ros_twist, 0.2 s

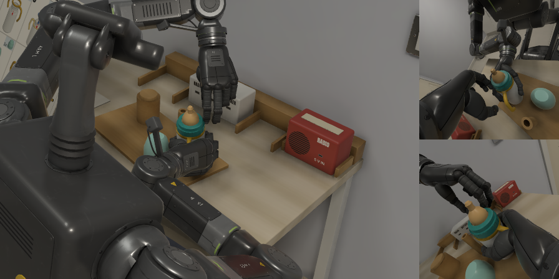R 478 218 78, 53 79 -30, 84 -54 5, 37, tips 11 18 124, 21 68 124, 4 71 125, -12 79 122, -27 81 109. L 507 201 146, 2 -2 -100, 48 88 -1, 41, tips 15 -18 125, 24 -73 125, 6 -76 126, -10 -40 66, -22 -39 60. Base. Camera -353 -722 957, 56 59 -57, 76 -65 7

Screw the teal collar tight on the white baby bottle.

right_twist: {linear: {x: 0.000, y: 0.000, z: 0.000}, angular: {x: 0.00, y: 0.00, z: 0.00}}
right_gripper: {position: 0.021}
right_thumb: {thumb_x: -0.002, thumb_y: -0.005, thumb_z: 0.002}
right_index: {index_x: 0.000, index_y: 0.003, index_z: 0.006}
right_middle: {middle_x: 0.000, middle_y: 0.000, middle_z: 0.000}
right_ring: {ring_x: -0.006, ring_y: -0.001, ring_z: -0.001}
right_little: {little_x: 0.000, little_y: 0.000, little_z: 0.000}
left_twist: {linear: {x: 0.000, y: 0.000, z: 0.000}, angular: {x: 0.00, y: 0.00, z: 0.00}}
left_gripper: {position: 0.063}
left_thumb: {thumb_x: 0.000, thumb_y: 0.017, thumb_z: -0.002}
left_index: {index_x: -0.001, index_y: -0.044, index_z: -0.006}
left_middle: {middle_x: 0.000, middle_y: -0.018, middle_z: -0.002}
left_ring: {ring_x: 0.000, ring_y: 0.000, ring_z: 0.000}
left_little: {little_x: 0.000, little_y: 0.000, little_z: 0.000}
cmd_vel: {linear: {x: 0.000, y: 0.000}, angular: {z: 0.00}}
